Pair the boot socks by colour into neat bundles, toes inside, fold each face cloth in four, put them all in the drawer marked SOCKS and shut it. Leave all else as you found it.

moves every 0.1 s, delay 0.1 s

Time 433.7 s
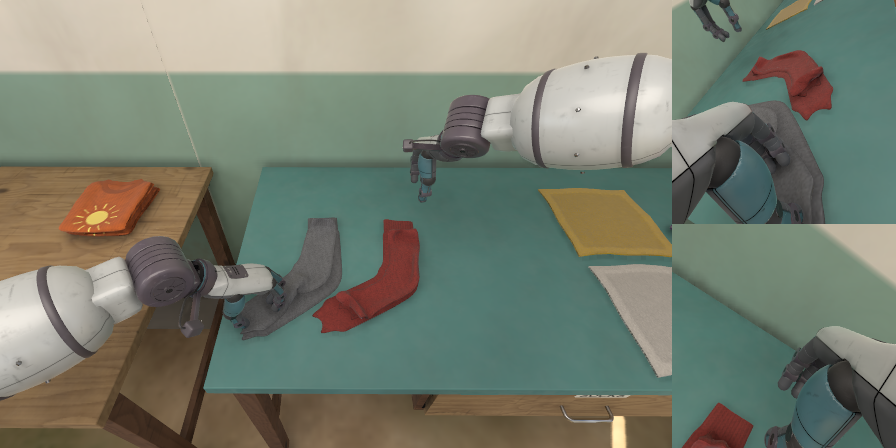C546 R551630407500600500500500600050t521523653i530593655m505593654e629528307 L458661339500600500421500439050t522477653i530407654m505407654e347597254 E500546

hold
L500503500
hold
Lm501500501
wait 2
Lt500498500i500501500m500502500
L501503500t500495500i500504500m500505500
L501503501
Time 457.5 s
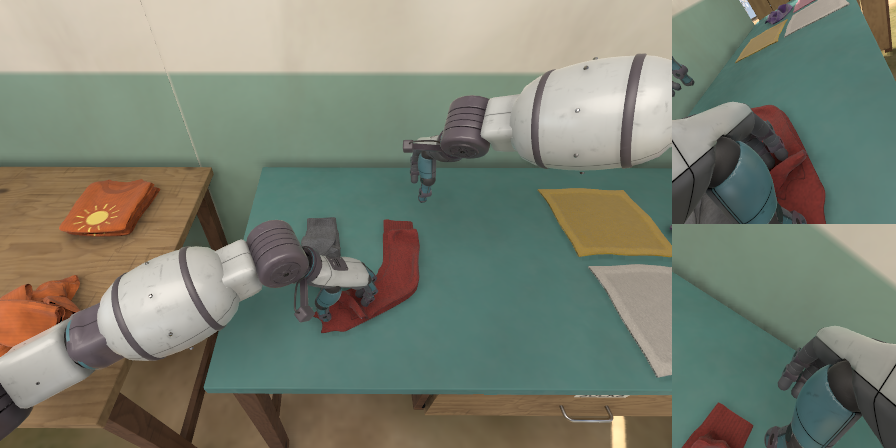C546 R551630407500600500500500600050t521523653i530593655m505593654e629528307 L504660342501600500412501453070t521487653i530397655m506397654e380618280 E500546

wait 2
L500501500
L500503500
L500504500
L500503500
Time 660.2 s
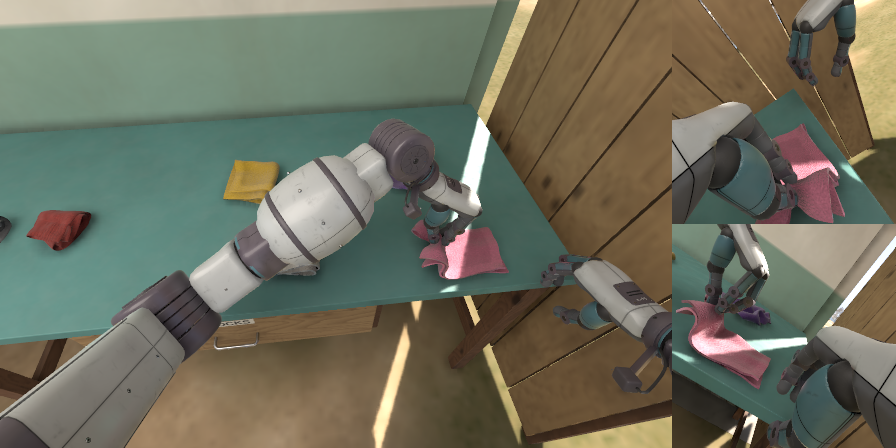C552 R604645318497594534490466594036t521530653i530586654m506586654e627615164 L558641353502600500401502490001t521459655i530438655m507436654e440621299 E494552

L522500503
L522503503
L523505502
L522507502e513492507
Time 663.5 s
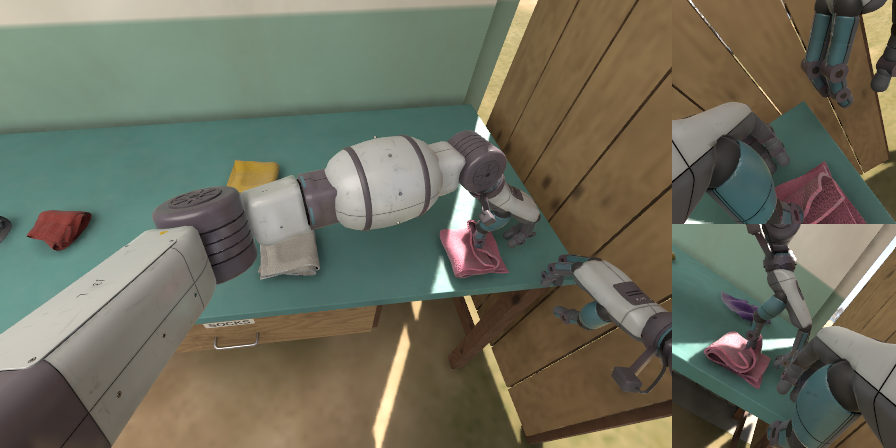C552 R604646318497594534490466594036t521530653i530586654m506586654e627615164 L588651356502600500401502490051t521478653i530407654m506407655e455594318 E494552

hold
L503500500e503495502
L507500500e506490505
L511498501e509485507
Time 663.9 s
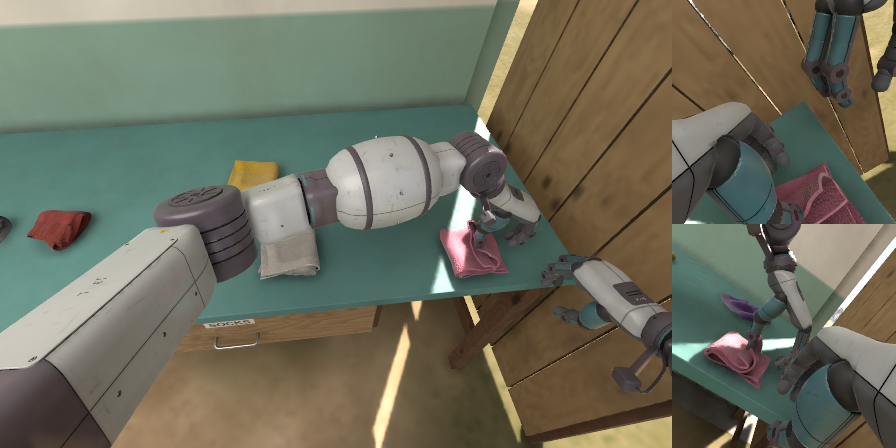C552 R604646318497594534490466594036t521530653i530586654m506586654e627615164 L590651356502600500401502490051t521478653i530407654m506407655e456593319 E494552

L513498501e512488505
L513495502
L512494501
L510492501
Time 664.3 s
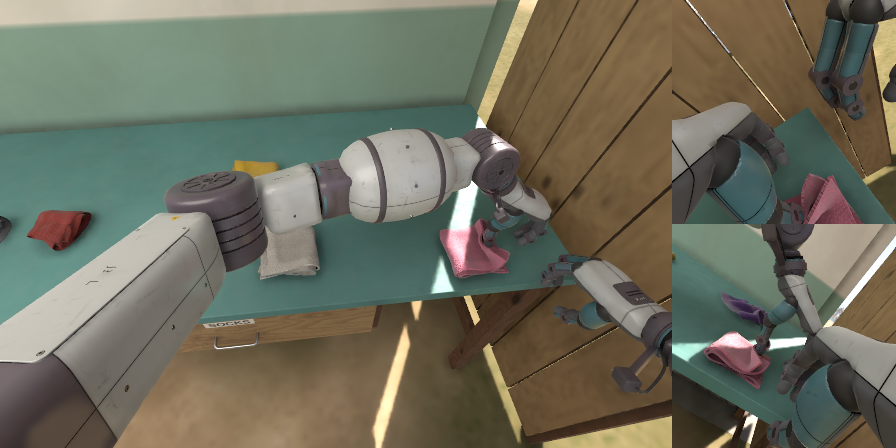C552 R604646318497594534490466594036t521530653i530586654m506586654e627615164 L595649357502600500401502490051t521478653i530407654m506407655e461589320 E494552

L509489501
L507487501
L505485500
L502485500
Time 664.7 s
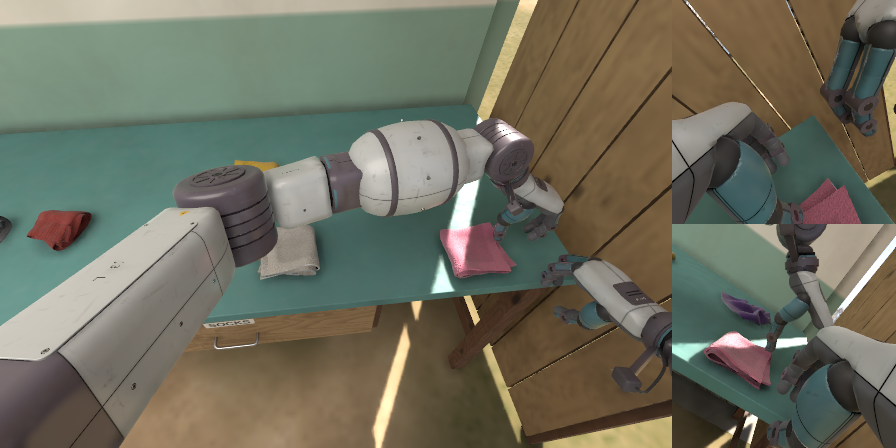C552 R604646318497594534490466594036t521530653i530586654m506586654e627615164 L598645357502600500401502490051t521478653i530407654m506407655e463587321 E494552

L500486501
L499487501e499487506
L500486501e498482508
L499486501e497479508
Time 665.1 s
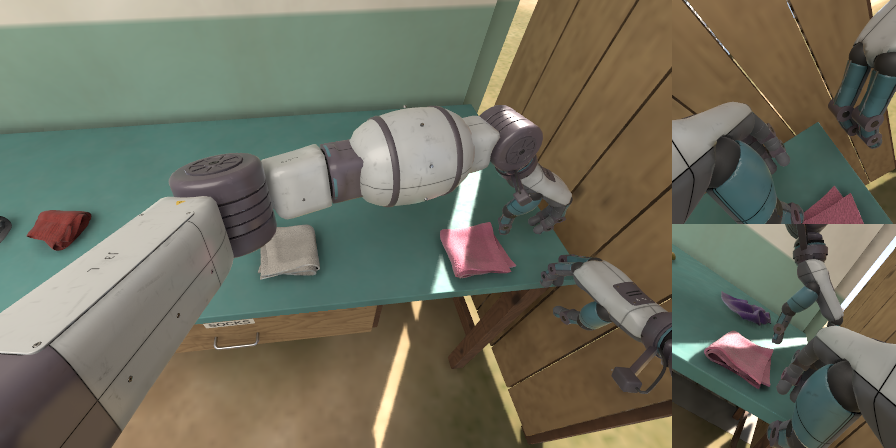C552 R604646318497594534490466594036t521530653i530586654m506586654e627615164 L598639357502600500401502490051t521478653i530407654m506407655e463583322 E494552

L498486502e497483506
L497486502
L498490501
L498492501
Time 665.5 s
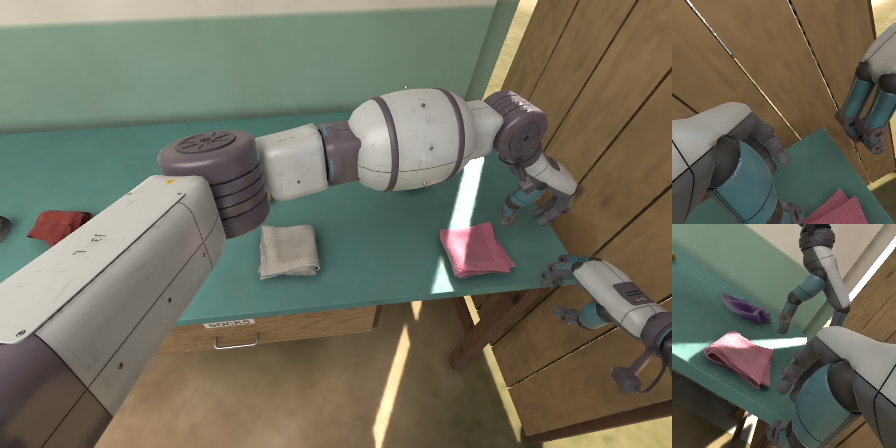C552 R604646318497594534490466594036t521530653i530586654m506586654e627615164 L597632358502600500401502490051t521478653i530407654m506407655e462576325 E494552

L499494501
hold
hold
hold
B504500500
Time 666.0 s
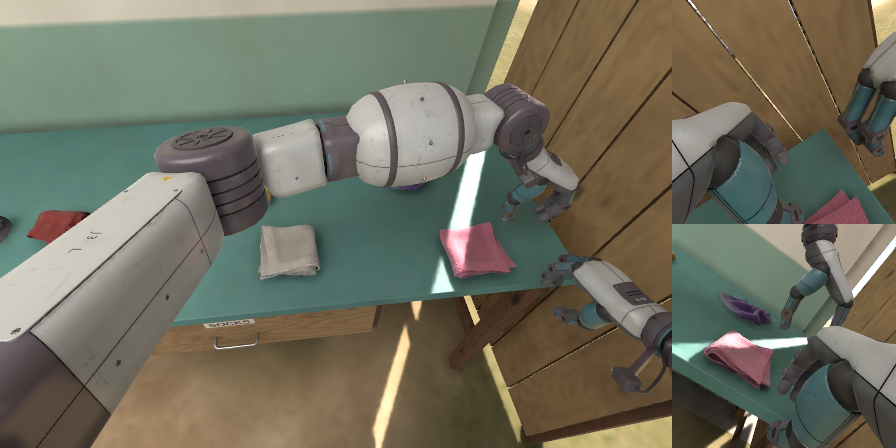C552 R604646318497594534490466594036t521530653i530586654m506586654e627615164 L597631358502600500401502490051t521478653i530407654m506407655e461575325 E494552

B517500500
B533500500
B545500500
B549500500
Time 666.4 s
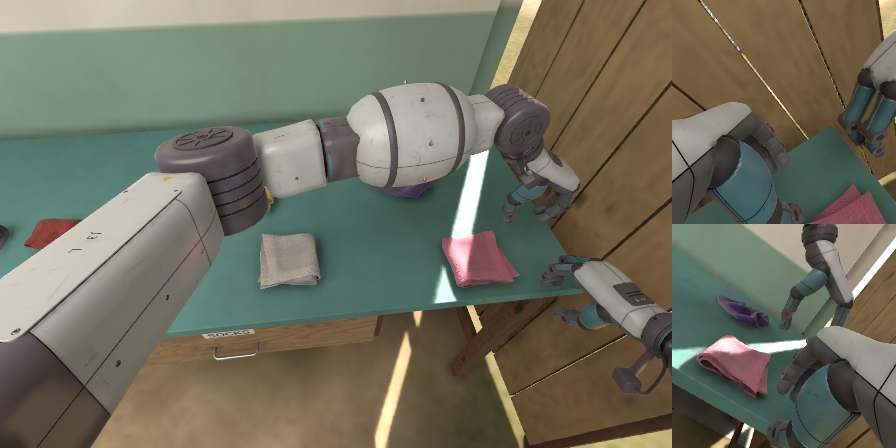C552 R604645319497594534490465593036t521530653i530586654m506586654e627615165 L597631359502600501401502490051t521478653i530407654m506407655e461575327 E494552

B544500500
B530500500
B513500499
hold
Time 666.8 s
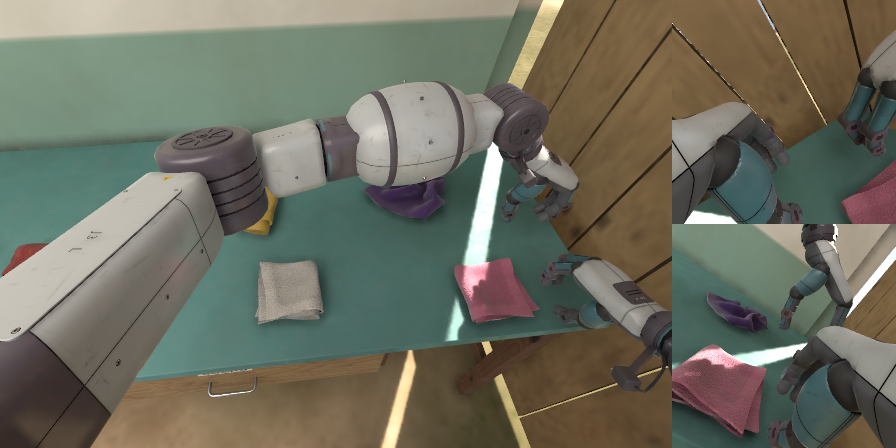C553 R604646318497594533490467594036t521530653i530586654m506586654e627614163 L597632358502600499401502490051t521478653i530407654m506407655e462575323 E494552

hold
hold
hold
hold
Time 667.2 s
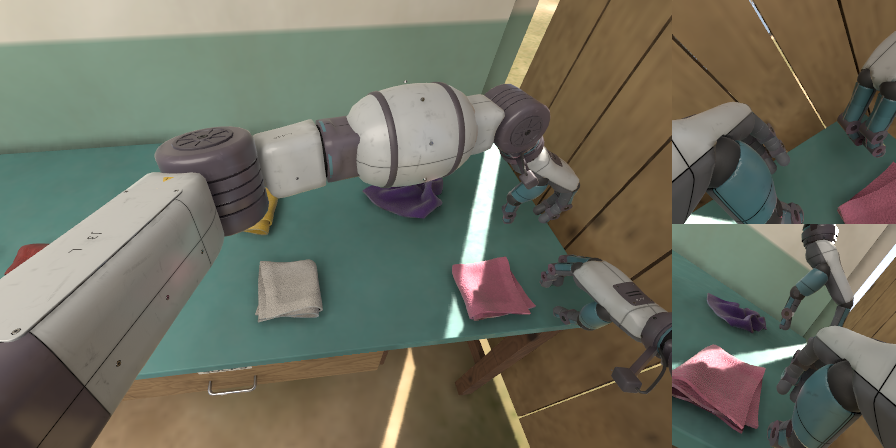C552 R604646319497594534490466593036t521530653i530586654m506586654e627615165 L597631358502600500401502490051t521478653i530407654m506407655e461575326 E494552

hold
hold
hold
hold
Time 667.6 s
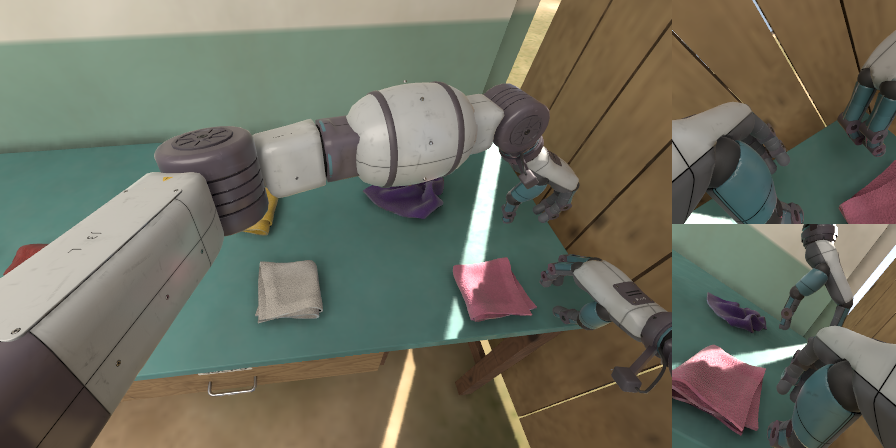C552 R604646319497594534490466593036t521530653i530586654m506586654e627615165 L597631358502600500401502490051t521478653i530407654m506407655e461575326 E494552

hold
L493498504t500496500i500503500m500504500
L485495507t500494500i500504500m500505500
L474493512i500504500m500505500
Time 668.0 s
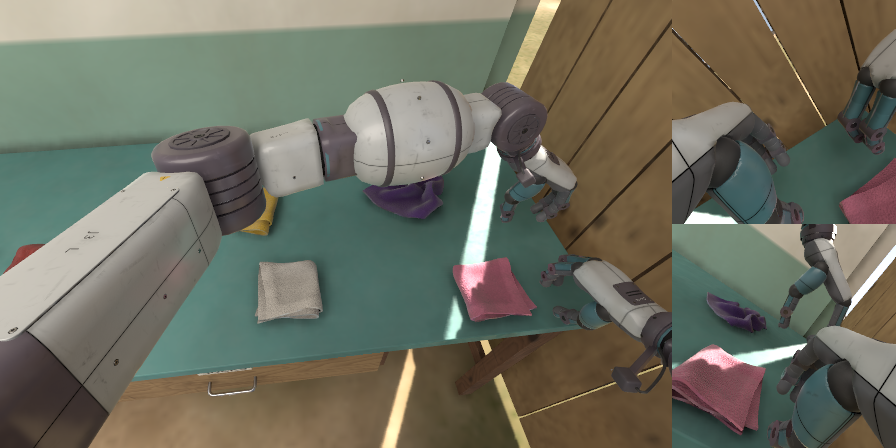C552 R604646318497594534490466594036t521530653i530586654m506586654e627615164 L595630359502600500401502490047t522476653i530408654m506409655e460575325 E494552

L467493516500501500500t500495500i500504500m500505500e473495503
L464493519t500496500i500504500m500505500e470489505
L464494519i500504500e471490503
L464496519499501500500t500497499i500501500m500501500e472495501
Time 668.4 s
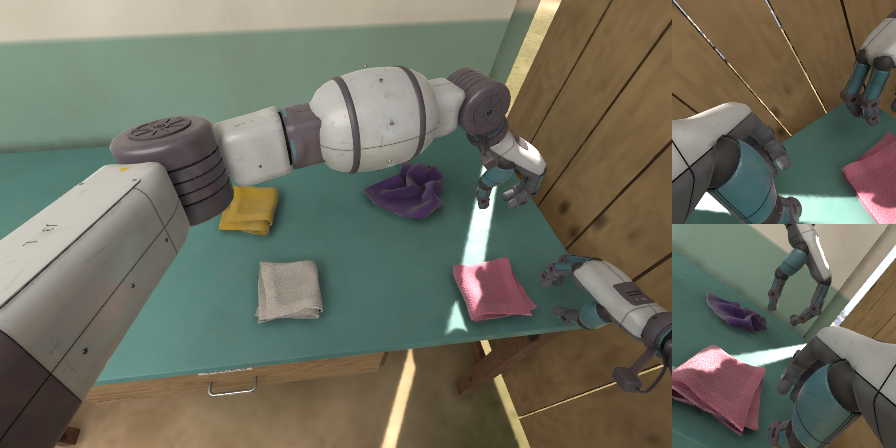C552 R604646318497594534490466594036t521530653i530586654m506586654e627615164 L579627367502600500400502491035t522470654i530414654m506415655e447572327 E494552

L465495520t500492498i500504499m500503499
L465498520t499500500i500499500m501500500
L465498520500501500500t500498500i500502500m500501500e477498498
L465500520t500503501i500500501m500499501e478492499
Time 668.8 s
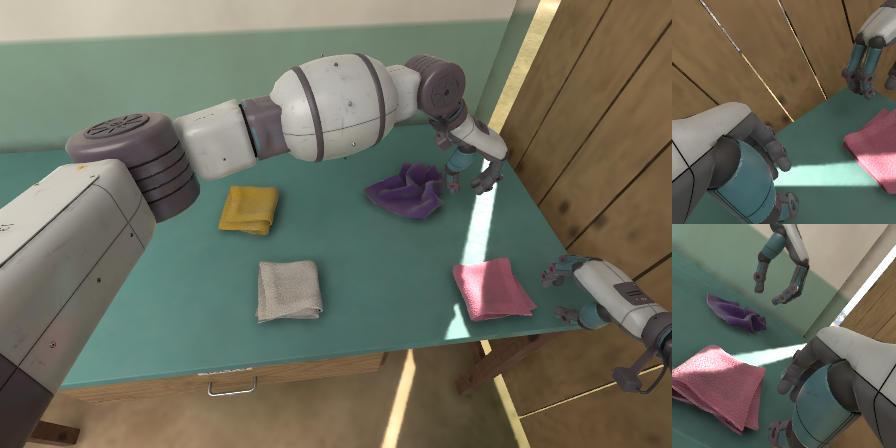C552 R604646318497594534490466593036t521530653i530586654m506586654e627615164 L564626375503600500400503492030t521466653i530415654m506417654e436572327 E494552

L466500521m500499500e479492499
L465502522m500499500
L463504523500500501500
L463504524t500501500
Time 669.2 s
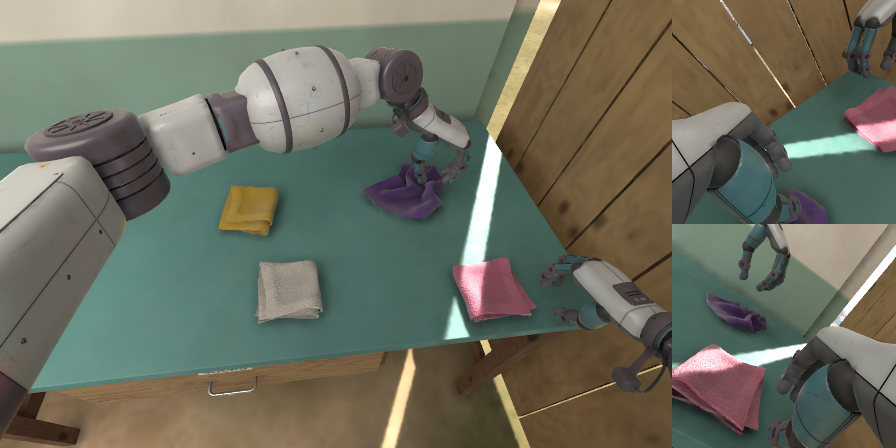C552 R604646318497594534490466594036t521530653i530586654m506586654e627615164 L549626385502600500400502492031t522467653i529416655m506416654e427570326 E494552

L463507524
L465509524e487503497
L467510524e490502497
L472511523e495503498
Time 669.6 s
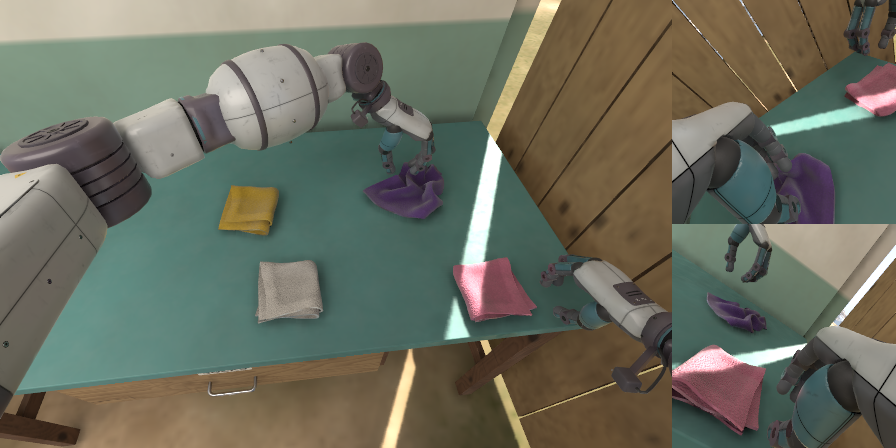C552 R604646318497594534490466594036t521530653i530586654m506586654e627615164 L536629394502600500400502492032t521468653i529416655m506416654e422572324 E494552

L476514521e499505498
L483519517e502508498
L489520513e504508498
L494519508
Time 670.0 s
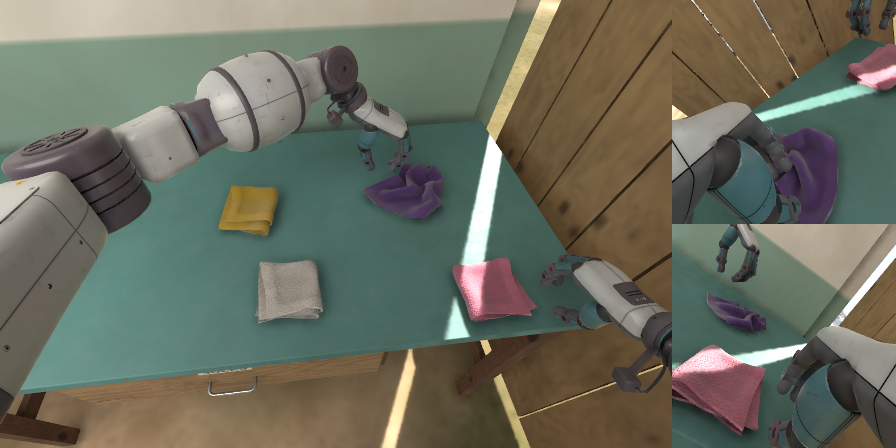C552 R604646318497594534490466594036t521530653i530586654m506586654e627615164 L526637402502600500400502493032t521468653i529416655m506416654e422575323 E494552

L496513506
L499506503
L500502501
hold
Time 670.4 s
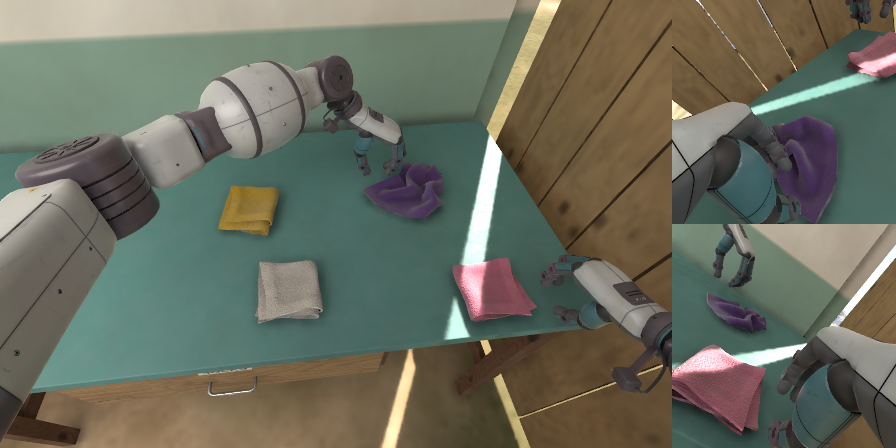C552 R604646318497594534490466594036t521530653i530586654m506586654e627615164 L525641404502600500400502492032t521468653i529416655m506416654e423577323 E494552

hold
L501503500500499500500
L501507500500497500500
L502511500500496500500
L502514501500495499500
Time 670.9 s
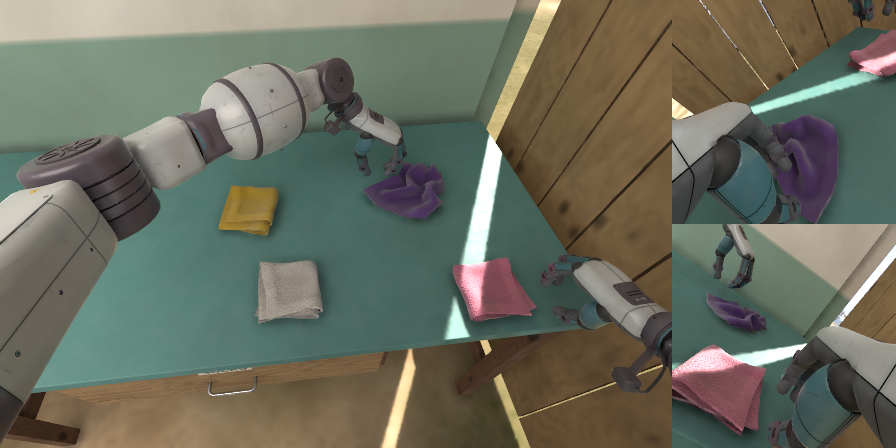C552 R604646318497594534490466594036t521530653i530586654m506586654e627615164 L525643404502600500401502490032t521468653i529416655m506416654e423578322 E494552

L503516501501494499500
L502517501501494500500
L501517500501495500500
L500518499500497500500e500506498
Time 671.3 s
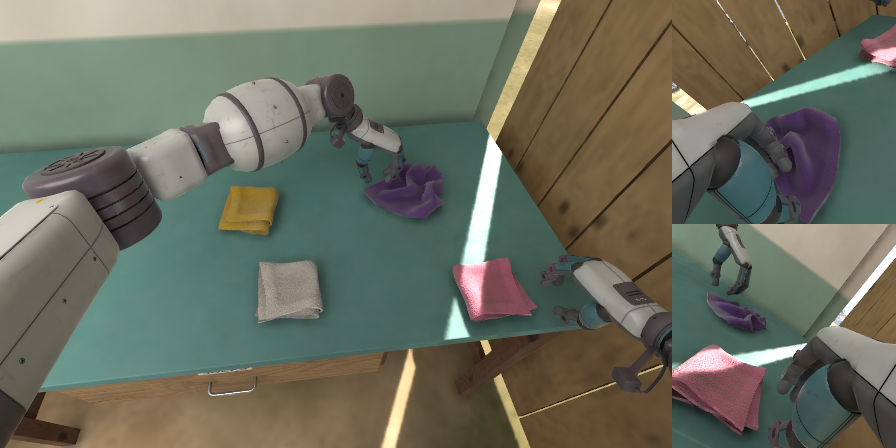C552 R604646318497594534490466594036t521530653i530586654m506586654e627615164 L526649404503600501402503482032t521468653i529416655m506416654e423582321 E494552

L500516500e501505498
L500512501e503505499
L500510500e502505498
L500507500e501503498
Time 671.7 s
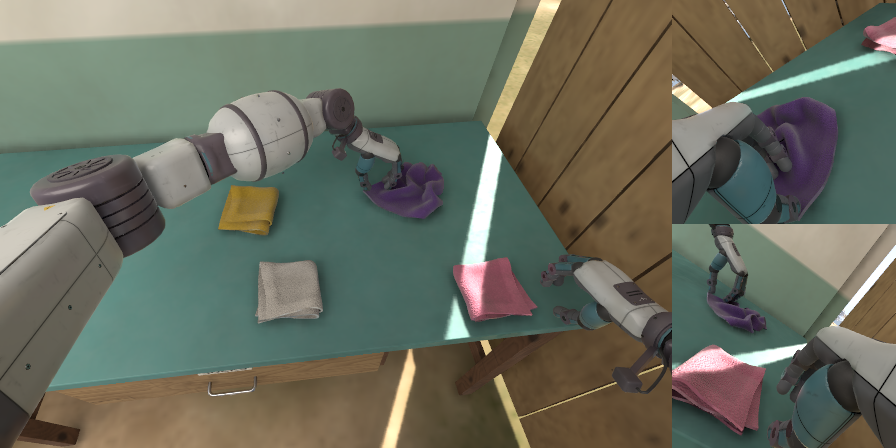C552 R604645318497594534490466594036t521530653i530586654m506586654e627615164 L526655404503600501402503480032t521468653i529416655m506416654e424584320 E494552

hold
hold
hold
L500501500
L500502500
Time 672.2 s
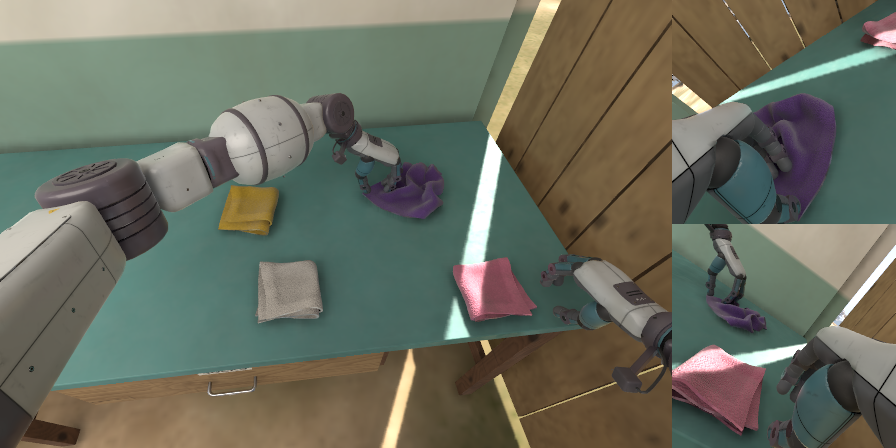C552 R604645318497594534490466594036t521530653i530586654m506586654e627615164 L526657404503600501402503480032t521468653i529416655m506416654e424584320 E494552

L500503500
L500504500
L500504500
L500503500
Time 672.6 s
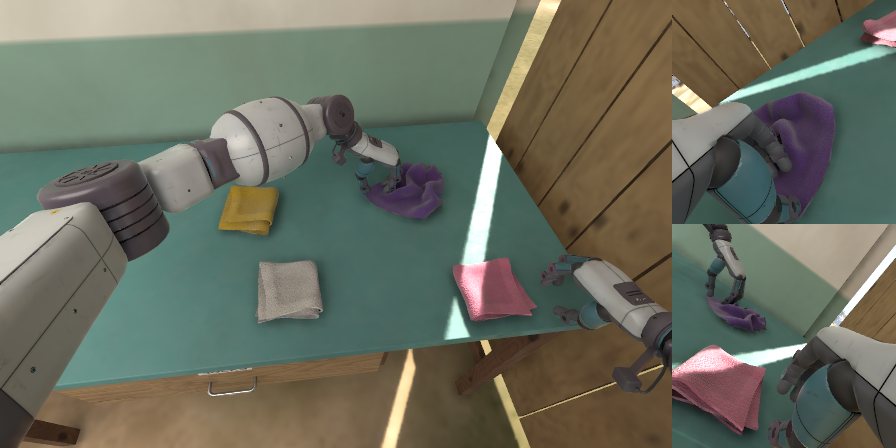C552 R604645318497594534490466594036t521530653i530586654m506586654e627615164 L526658404503600501402503480032t521468653i529416655m506416654e425585320 E494552

L500503500
hold
hold
L499503500
hold
Li501500499
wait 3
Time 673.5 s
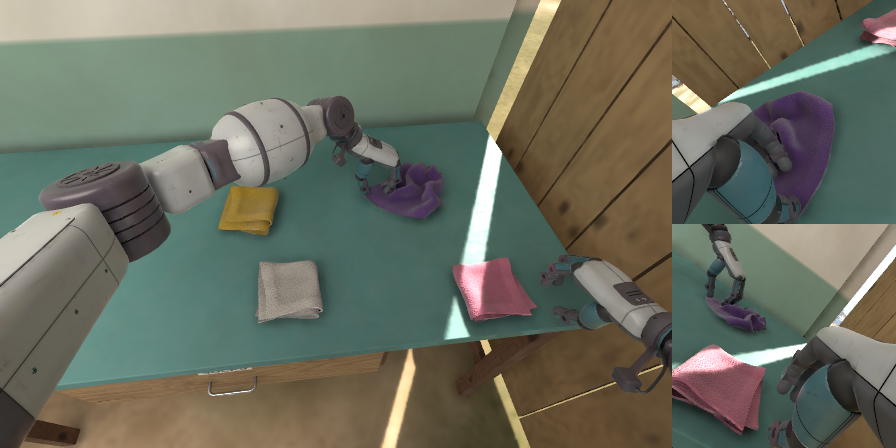C552 R604646318497594534490466594036t521530653i530586654m506586654e627615164 L526658404502600501402503480032t521468653i530416654m506416654e425585320 E494552

L500503500t500497500i499501501m500503500
L501504501500500501500t500496500i499502501m500505500
L502503501t500495500i500503500
L502503501499500501500i500505500m500505500
L502504500t500496500i500505500m500505500
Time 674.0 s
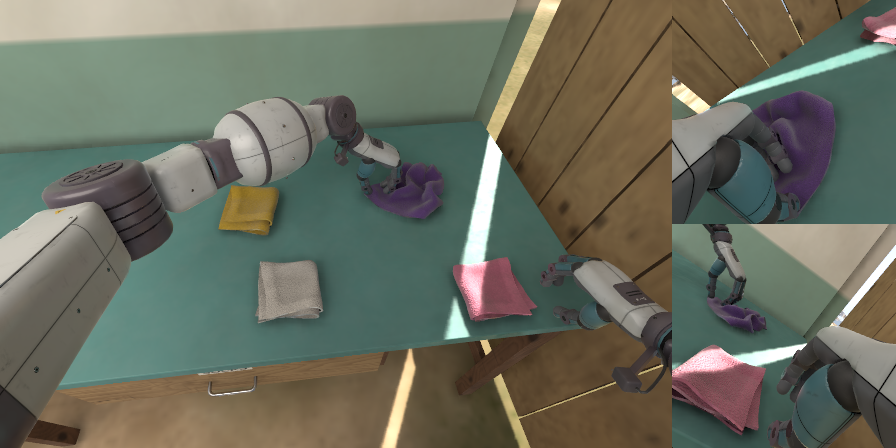C552 R604645318497594534490466594036t521530653i530586654m506586654e627615164 L527659405501600500402501480024t521464653i530419654m506421654e426585321 E494552

L502503500t500496500m500505500
L502503500t500496500i500505500m500505500
L502504500t500495500i500505500m500505500
L502504500t500495500i500506500m500505500
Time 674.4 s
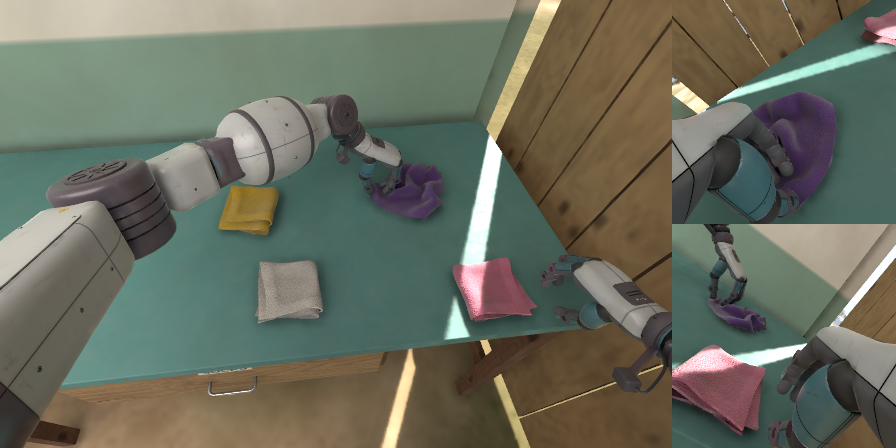C552 R604645318497594534490466594036t521530653i530586654m506586654e627615165 L527659405501600500402501480016t521461653i530424655m506426654e427585321 E494552

L502503500t500495500i500506500m500505500
L502503501t500495500i500506500m500505500
L502504501t500495500i500506500m500505500
Lt500494499i500507499m500505500
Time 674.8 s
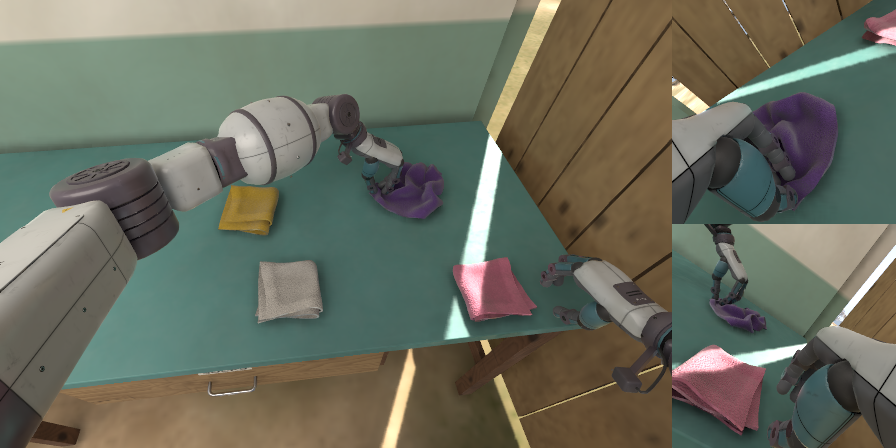C552 R604645318497594534490466594036t521530653i530586654m506586654e627615164 L528658405501600500402501480006t521458654i530430655m506432654e428585321 E494552

L500504500t500498499i500508499m500505500
L500504500i500508499m500506500
Lt501492498i500505498m500502499
Lt501484496i499508496m500503497
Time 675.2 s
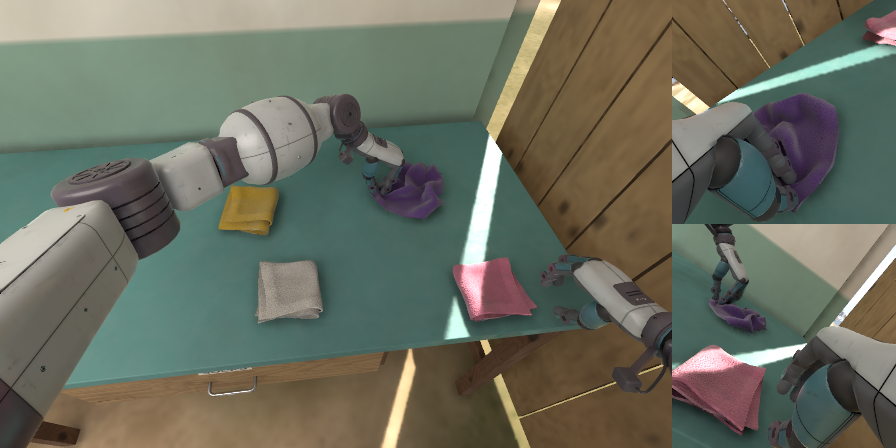C552 R604645318497594534490466594036t521530653i530586654m506586654e627615164 L529658405501600500402501480003t521460654i530436655m506436655e428585321 E494552

L499503500t502476493i499512495m500505496
Lt502474492i499512494m501507497
Li500512494
hold
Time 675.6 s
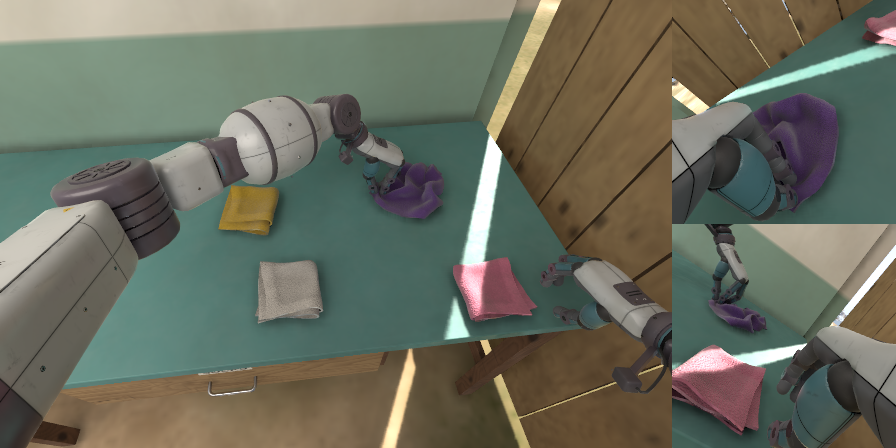C552 R604645318497594534490466594036t521530653i530586654m506586654e627615164 L529658405501600500402501480002t521458654i529437655m506435655e428585321 E494552

hold
Lt502476492
Li498516494
L500501499500499500500
L499496499
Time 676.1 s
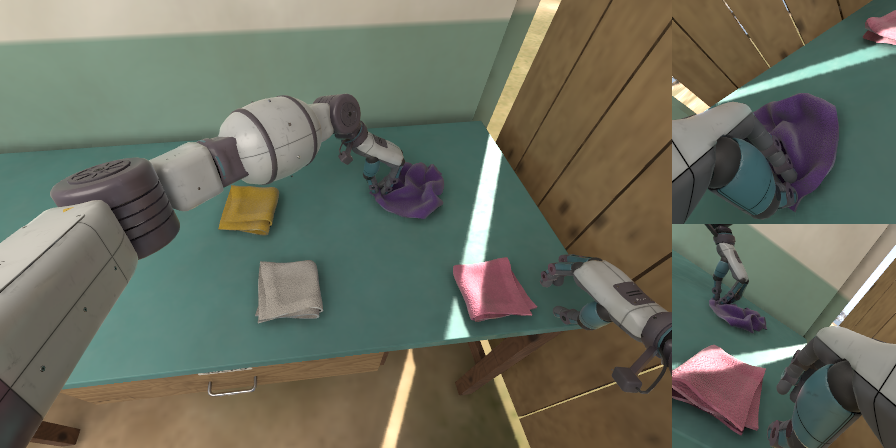C552 R604645318497594534490466594036t521530653i530586654m506586654e627615164 L529658405501600500402501480001t521456654i531433655m506435655e428585321 E494552

L498488499500498499500
L498478498500498498500m500508496
L497473497500498498500
L496472496500497498500e483486501
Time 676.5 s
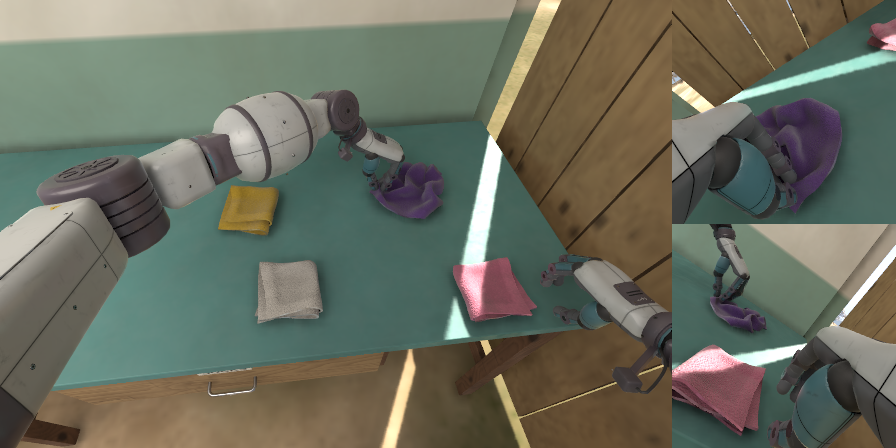C552 R604645318497594534490466594036t521530653i530586654m506586654e627615164 L528652404502600501403503477001t521456654i530434655m506435655e423582321 E494552

L496473496500497498500
L495473496500497499500
L495474495500496498500
L494473494501494497500
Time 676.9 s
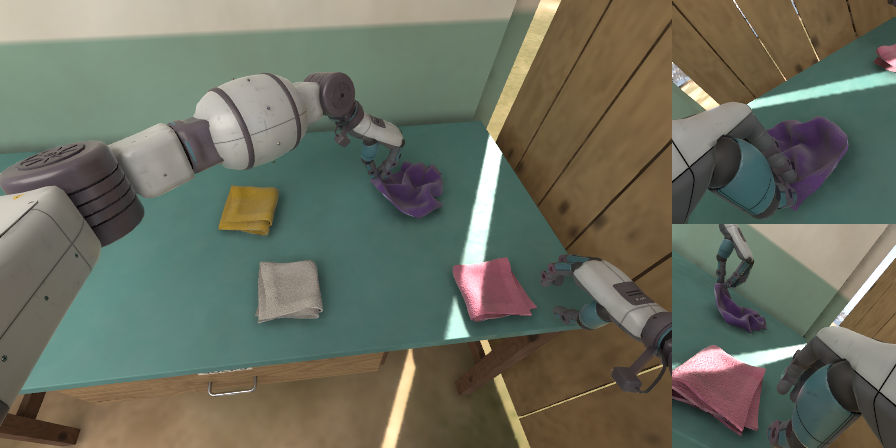C552 R604646318497594534490466594036t521530653i530586654m506586654e627615164 L526640402504600502404505473001t521456654i530434655m506435655e415576321 E494552

L493474494501492497500
L493474493501491497500e476486496
L493474492501491497500e476486495
L492475492501491497500e477488494
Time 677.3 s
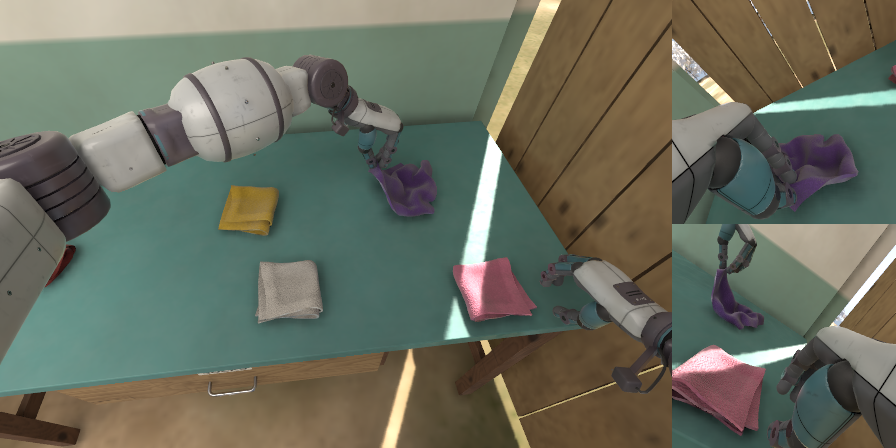C552 R604646318497594534490466593036t521530653i530586654m506586654e627615164 L524630400508600504408509463001t520456654i530434655m506435655e408573319 E494552

L491475492501491497500e478489493
L491475491501492497500e478489493
L491475490501492497500e479490493
L490476491501491497500e479491492
